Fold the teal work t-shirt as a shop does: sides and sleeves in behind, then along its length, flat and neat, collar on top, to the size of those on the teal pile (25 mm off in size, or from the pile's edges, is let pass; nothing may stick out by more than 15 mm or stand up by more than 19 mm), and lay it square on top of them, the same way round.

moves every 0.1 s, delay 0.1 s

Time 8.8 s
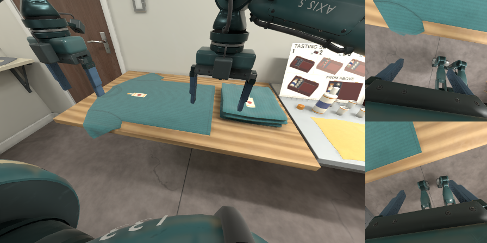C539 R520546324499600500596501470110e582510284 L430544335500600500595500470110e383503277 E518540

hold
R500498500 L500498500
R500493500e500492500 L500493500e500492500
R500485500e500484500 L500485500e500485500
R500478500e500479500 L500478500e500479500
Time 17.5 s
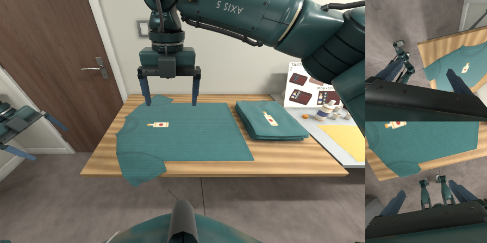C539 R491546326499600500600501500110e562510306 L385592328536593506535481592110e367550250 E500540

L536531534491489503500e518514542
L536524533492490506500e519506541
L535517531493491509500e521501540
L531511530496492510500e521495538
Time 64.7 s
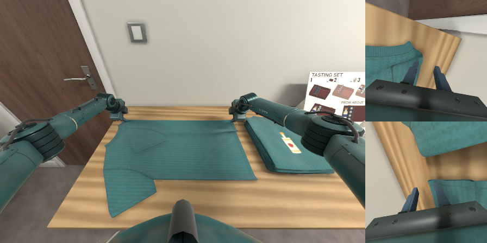C539 R572618406500584555500555416040e587554304 L414620406500584555500445584040e409558302 E500540

R500479499 L500480499
R500481495498500500500 L500481495498500500500
R501481492497500500500 L500481492497500500500
R500482489497500500500 L500482488496500500500
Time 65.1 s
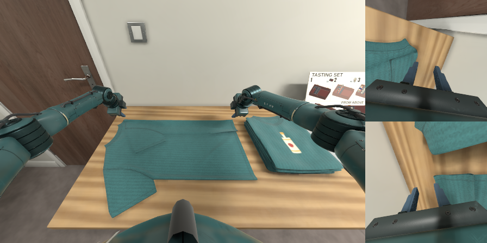C539 R572610405500584554500554416040e590551304 L414612405500584554500446584040e406555301 E500540

R500483486496500500500 L500483485496500500500
R500484482496500500500 L500484482496500500500
R500484480497500500500 L499485480496500500500
R500488483497500500500 L500488483
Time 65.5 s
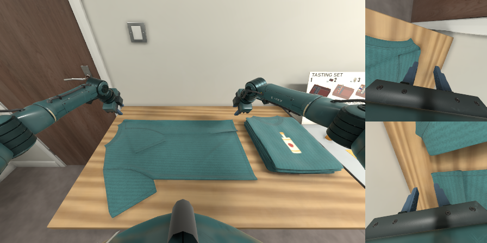C539 R572602398500587549500549413040e598545300 L414604398499587549500451587040e397551297 E500540

R500492488 L500492488498500500500
R500497494 L500497494
R501500498499500500500 L500499498
hold
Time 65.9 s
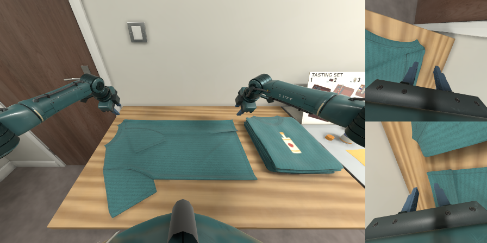C539 R572599394500588548500548412040e600543298 L414601393499588547499453588040e395550295 E500540

hold
R499500493499500500500 L502501492499501500500
R499501485498500500500 L505501483498501500500e488497490
R499501476497500500500 L507501471497500500500e482494486
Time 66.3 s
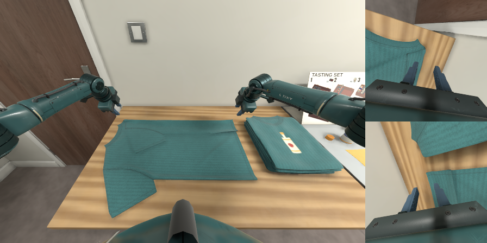C539 R572599392500589546500546411040e602543297 L415601391500589546500454589040e392549293 E500540

R499502470496500500500e518493486 L509502462495500500500
R499504467495500500500 L510503458495500500500
R499505466494500501500 L511503458495500500500
R499506467494500501500 L511504459494500500500
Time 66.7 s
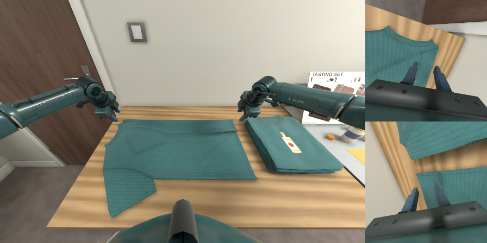C539 R571600379500591541500541409040e610540291 L419601375500591541500459591040e384548285 E500540

R499506468495500500500 L511504459494500500500
R499506468495500500500 L511505459495500499500
R498506469495500500500 L511506458495500499500
R498507469494500500500 L511506459494500500500
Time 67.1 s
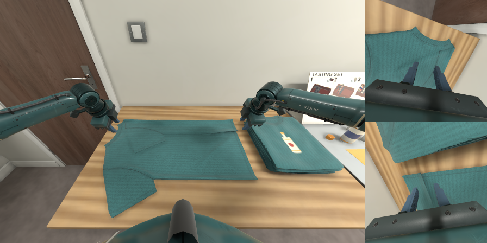C539 R571602365500594534500534406040e615541285 L424603358500594535500465594040e378548278 E500540

R499507470494500500500 L512506460494500500500e492497488
R499507471495500500500 L512507460494500500500e493496489
R499507472495500500500 L511507460494500500500
R499508472494500500500 L510508460494500500500
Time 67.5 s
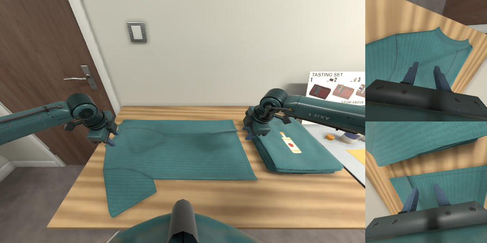C539 R570606353500596527500527404040e619541281 L429606341500596527500473596040e375547272 E500540

R499509472493500500500 L511509460494500500500
R498510473493500500500 L511510460493500500500
R499511473493500500500 L512512461493500500500
R499512474494500500500 L511514461493500500500
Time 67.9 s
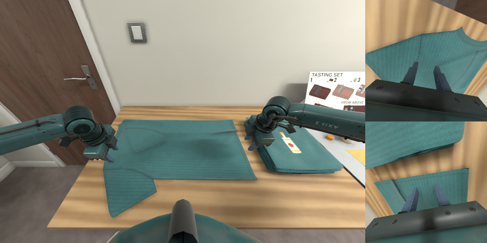C539 R570610341500598518500518402040e621542277 L433610323500598518500482598040e373549268 E500540

R499512475494500500500 L511515462494500500500
R499513476494500500500 L512516461494500500500
R499514476493500500500 L512517461493500500500e500504499
R499514476493500500500 L511518462493500500500
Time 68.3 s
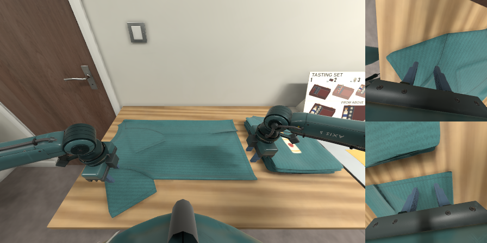C539 R570614332500599510500510401040e623543275 L438615309500599511500489599040e372551267 E500540

R499513477494500500500 L511518464494500500500
R499511482495500500500 L509515471495500500500
R499508488497500500500e501498499 L506510480496500500500
R500504494498500500500e500499500 L503505490
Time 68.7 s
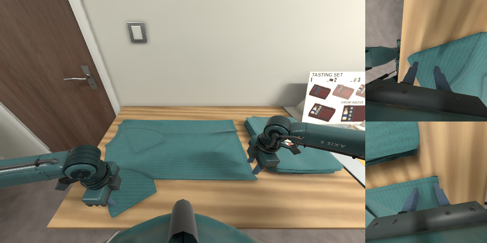C539 R569620322500600502500502400040e624545273 L442622294500600502500498600040e373553267 E500540

R500501499e500500500
L500500500
hold
L500501500
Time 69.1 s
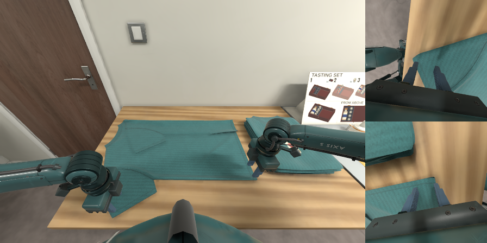C539 R569622321500600500500500400040e623545274 L443624291500600500500500600040e373554267 E500540

R500500497 L500502500
R500501494 L500504500
R500503491 L499507500
R500504490 L499509500
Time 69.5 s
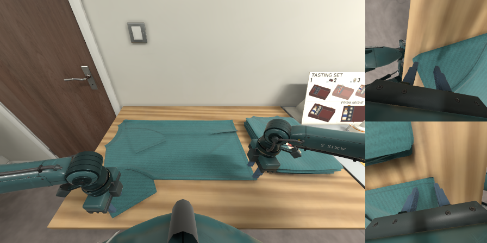C539 R569622319500600500500500400040e624545272 L443625291500600500500500600040e373555267 E500540

R500505492 L499509500
R500506495 L500508500
R500507498 L500508501
R500508500 L500507500
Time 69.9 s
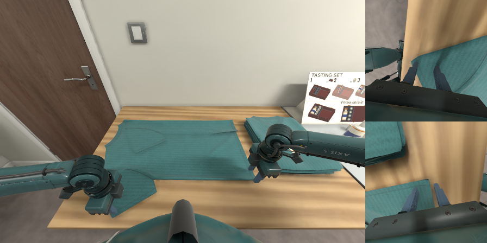C539 R569624316500600500500500400040e625546271 L443629291500600500500500600040e374557267 E500540

R500510500 L500506500
R500511500 L500505500
R500510500 L500504500
R500507500 L500505500
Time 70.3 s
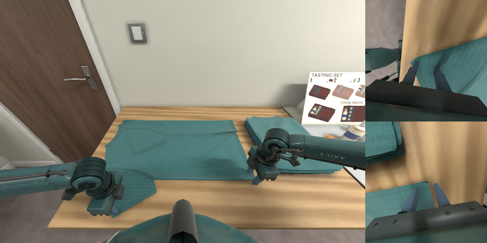C539 R569628316500600500500500400040e624548272 L443631291500600500500500600040e374557267 E500540

R500504500
hold
hold
R500502501500500500497 L500504501500500500496
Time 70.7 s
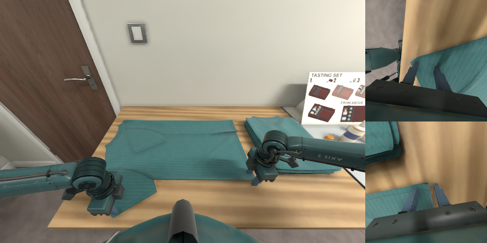C539 R569630317500600500500500400040e624548272 L443631291500600500500500600040e374557267 E500540

R500502502500500500493 L500503502500500500492
R500502503 L500503503
R500502502499500500496 L500503503500500500496
R500502502 L500503504
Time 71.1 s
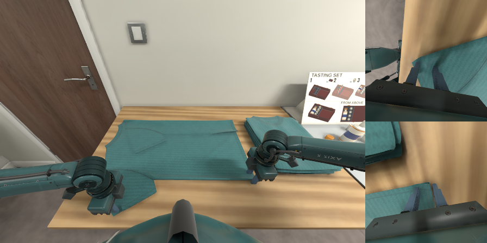C539 R569629318500600501500501400029e624548273 L443631292500600500500500600029e374557267 E500540

R500502502499500500496 L499503503500500500495
R500502503 L499503504
R500502502499500500496 L499503503500499500496
R500502503 L500503503
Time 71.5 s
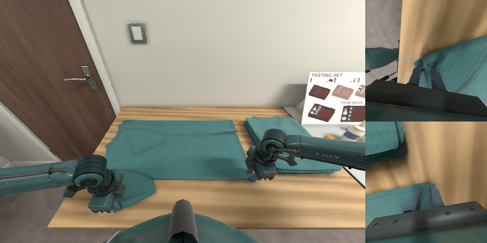C539 R569629318500600500500500400021e623548273 L443631293501600500500500600020e374557268 E500540

R500502502500500500496 L500503503500500501496
R500502502 L499503503
R500502502499500500496 L499503503500500500495
R500502503 L499503503
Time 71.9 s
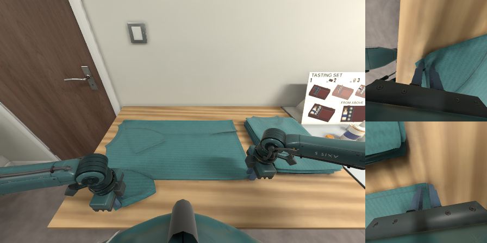C539 R569629319500600501500501400013e623548274 L443631294500600500500500600012e375557269 E500540

R500502503500500500494 L499503503500500500494
R500502503500500501494 L499503504500500500494
R500502503 L499503504
R500502502499500500495
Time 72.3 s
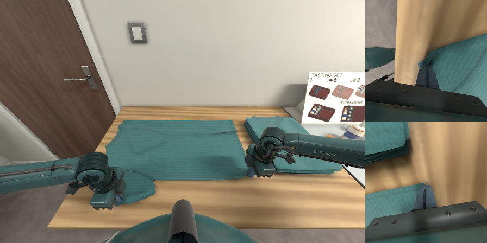C539 R569629320500600500500500400004e623548274 L443631295501600500500500600003e375557269 E500540

hold
hold
hold
R500500501 L500498502
R500497502 L500492502501500501500
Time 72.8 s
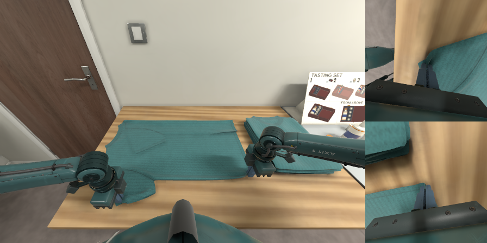C539 R569629321500600500500500400003e623548275 L443630296501600500500500600003e375557269 E500540

R500493502499500500500 L500483503
R501489502 L500475505501500500500
R500488503499500500500 L500473507502500500500
R500488504498500500500 L500474507502500500500
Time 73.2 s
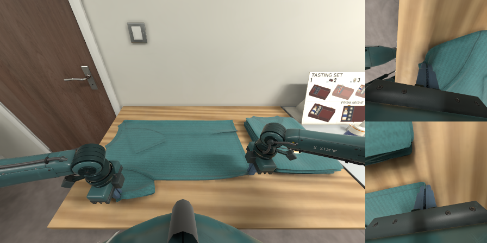C539 R569626321500600499500499400003e623548275 L443623297500600501500499600003e374555269 E500540

R500489505 L500474509502500500500
R500489505499500500500e498493504 L500474511502500500500e499487504
R500490506498500500500 L500475513503500500500
R500490507 L500476515503500500500
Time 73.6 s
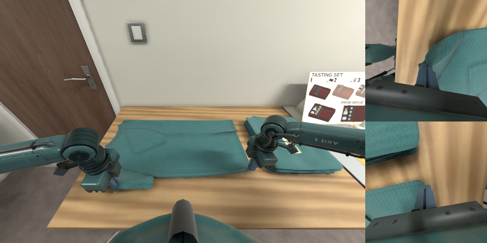C539 R569620324500600496500496400003e622544276 L443609302500600506500494600003e374549270 E500540

R500491507498500500500 L500478517503500500500
R500491508 L500479517502500500500
R500492509499500500500 L500480519503500500500
R500492509499500500500 L500481521503500500500
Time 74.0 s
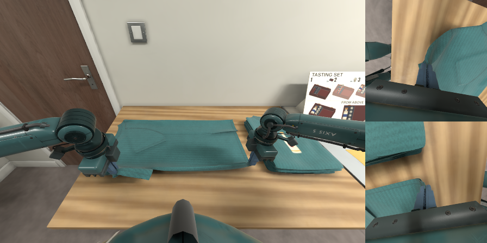C539 R569616327500600494500494400003e620543279 L443600310500600510500490600003e375546272 E500540

R500493510498500500500 L500483523503500500500
R500493510 L500484524503500500500
R500494511498500500500 L500487524
R501495511 L500489524
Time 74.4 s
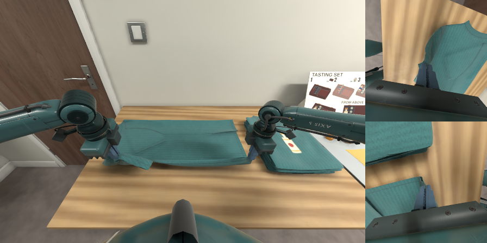C539 R569613331500600492500492400003e619543281 L443594318500599513500487599003e376544275 E500540

R500497511499500500500 L500490525499500500500
R500497511499500500500 L500491526497500500500
R500497511 L500493526496500500500
R500498511498500500500 L501495526496500500500e514495517
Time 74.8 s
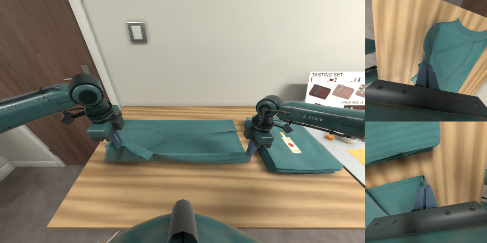C539 R569612336500599490500490401003e616542285 L443590331500600509500491600003e382543283 E500540

R500499511 L500496526496500500500e512495515
R500499512499500500500 L500498527497500500500e513496515
R500500512499500500500 L500500527
R500499512498500500500e491497509 L500501528
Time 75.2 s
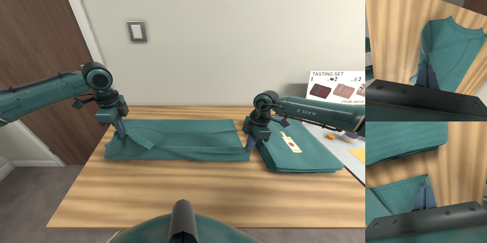C539 R569610340499599488500488401003e614542287 L443588341500600504500496600003e386541288 E500540

R500502511e491498509 L500504528
R500503512499500499500 L500506528501500500500
R500504512499500499500 L500507526501500500500
R500502512499500500500 L500506526
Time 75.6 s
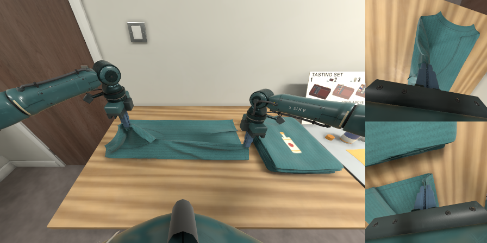C539 R569612346500599485500485401003e609543292 L442591354500600505500495600003e393542295 E500540

R500503511498500500500 L500509526
R500504510 L501511525501500500500
R500506510499500500500 L500514524
R500507510499500500500 L500516523502500500500
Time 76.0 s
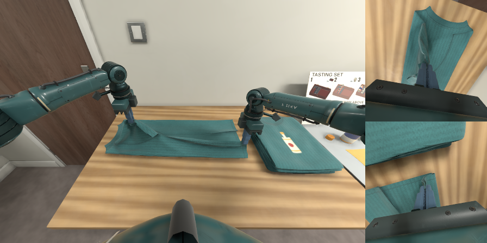C539 R569613350500599483500483401003e605544295 L443595363500600505500495600003e399543298 E500540

R500507509498500500500 L500517522
R500507509 L500519521
R500508508499500500500 L500520519501500500500
R500509507499500500500 L500520518
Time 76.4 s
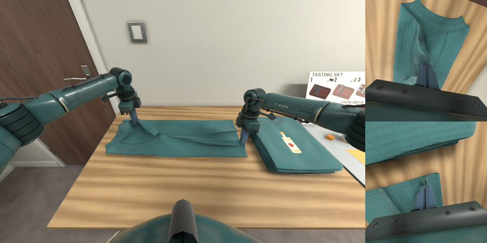C539 R569616354500598481500481402003e601546298 L442603373500600506500494600003e406546303 E500540

R500509507498500500500 L500522516
R500509506 L500522514501500500500
R500507505499500500500 L500519511
R501505503 L500513507501500500500
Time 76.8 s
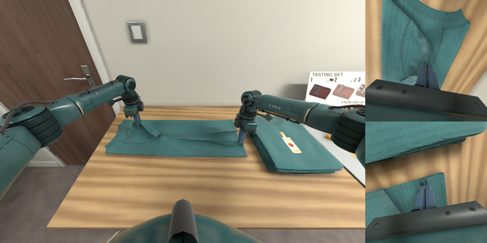C539 R569621357500598479500479402003e596549301 L442613379500600507500493600003e415551306 E500540

R500503501 L501506504
L500502501
hold
hold
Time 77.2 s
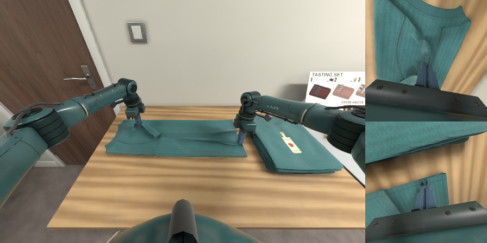C539 R569621358500598479500479402003e595549301 L442615380500600508500492600003e416552306 E500540

hold
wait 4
R500501501499500500500 L500501497499500500500
R500501502 L499502495498500500500
R499502503498500500500 L498504491497500500500
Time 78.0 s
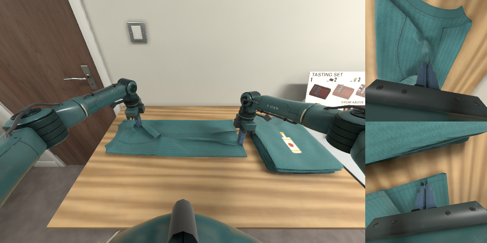C539 R569622358500598478500478402003e595549301 L442615380500600507500493600003e415552306 E500540

R500503505498500500500 L498505489496500500500
R500503505498500500500 L497507490495500500500
R500503504498500500500 L497507493495500500500
R500503504498500500500 L498508496496500500500
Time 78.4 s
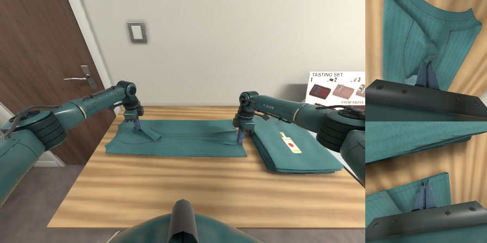C539 R569623360499597476500476403003e591550303 L441617376500600501500499600003e414553305 E500540

R500503503498499500500 L499508498497500500500
R500504503498500500500 L499509499497500500500
R500504503498500499500 L499510500497500500500
R500504503 L498512501498500500500
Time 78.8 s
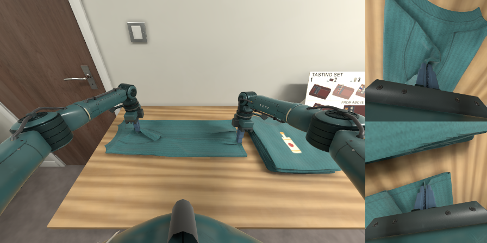C539 R569624361499596473500473404003e587552305 L441621375500600496500504600003e417555306 E500540

R500503502499500500500 L499512502498500500500
R500503501499500500500 L499509502
R500502501499500500500 L500506502499500500500
hold
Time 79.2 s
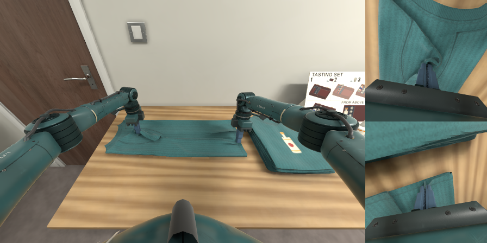C539 R569626362500596471500471404003e582554306 L440626375500600493499507600003e422557307 E500540

hold
hold
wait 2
R500499499 L500496499
R500497497 L501490497
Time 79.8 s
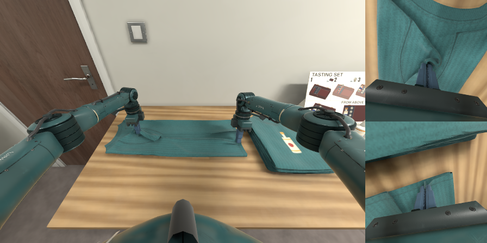C539 R569626362500596471500471404003e582554306 L440626376500600493500507600003e423557308 E500540

R500495495 L501483494e484489497
R500494493 L501478491
R500493492 L501476490
R500493491 L501477490
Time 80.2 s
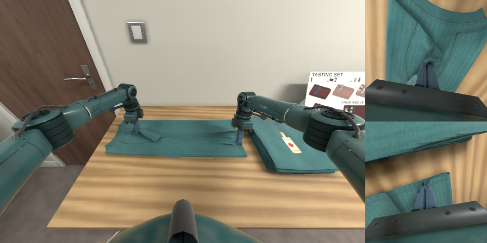C539 R569624360500596471500471404003e586552305 L440620373500600493499507600003e417553306 E500540

R500493491 L501478489
R500494492 L501479487
R500494493 L501479486
R500493493 L501479485
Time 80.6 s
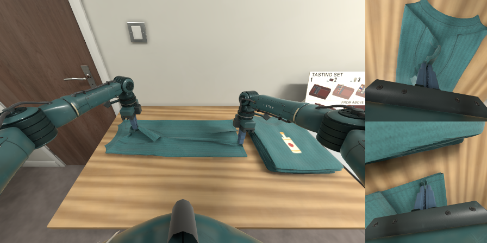C539 R569621356500596471500471404003e592550303 L441610369500600494499506600003e409550304 E500540

R500493492 L501479484
R500494492 L500479483
R500495493 L500480482
R500494493 L500482481
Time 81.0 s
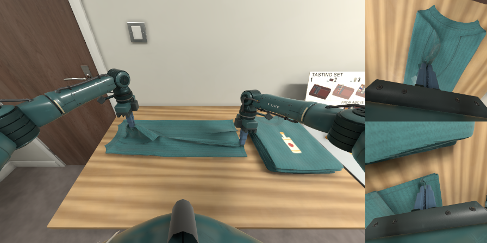C539 R569618353500596471500471404003e596548301 L441601362500600494499506600003e403547301 E500540

R500494492 L500484481
R501494492 L500486480e487491492
R500495491 L501489479e487494491
R500495490 L500491478e488498491
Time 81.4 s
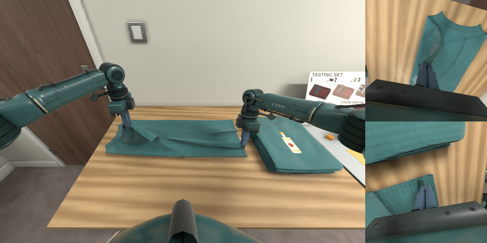C539 R569616350500596471500471404003e600546298 L441593353500600494499506600003e395543296 E500540

R500496489 L500493477e488497491
R500496489 L501494477e488498490
R500496487 L501496475e488499490
R500495488e509495493 L501496475e487498489
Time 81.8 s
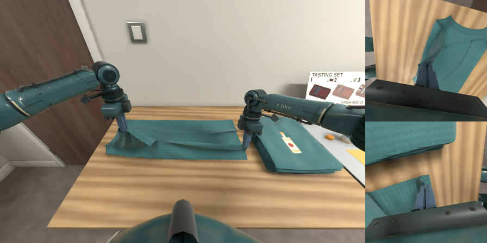C539 R569614345500596471500471404003e604546295 L442590343501600494499506600003e389543291 E500540

R500497489 L500498479e491502491
R500497494 L500498486e495499495
R500501496 L500501493e498499498
Le500501500
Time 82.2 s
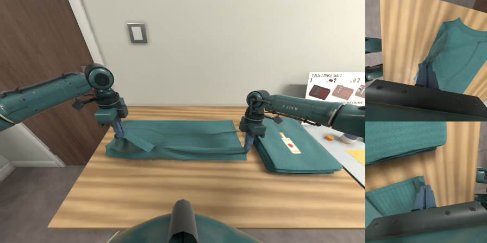C539 R569613341500596471500471404003e606544294 L442589335501600493499507600003e387543289 E500540

L500499500
hold
hold
hold
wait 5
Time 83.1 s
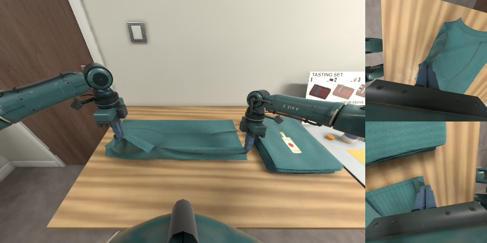C539 R569613341500596471500471404003e607544294 L442589335501600493499507600003e386543288 E500540

R500500502 L500501504
R500501505 L500502508
R500502508 L499504514
R500503510 L499505518
R500503510 L499506519
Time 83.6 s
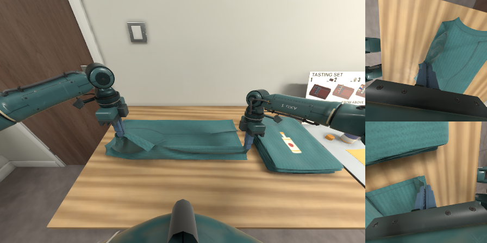C539 R569613343500596471500471404003e604544296 L442590339501600493499507600003e389543291 E500540

R500503509 L500507518
R500503509 L500508517
R500504508 L500509517
R500504507 L499511516
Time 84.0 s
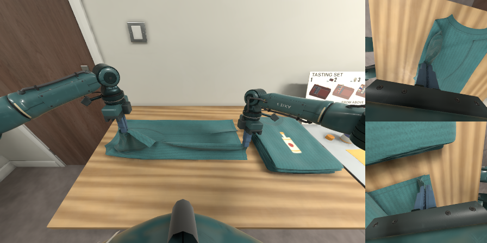C539 R569614347500596471500471404003e602545297 L442593346501600493499507600003e392544293 E500540

R500505507 L499513515
R500505506 L499513514
R500505506 L500514514
R501505506 L500515514
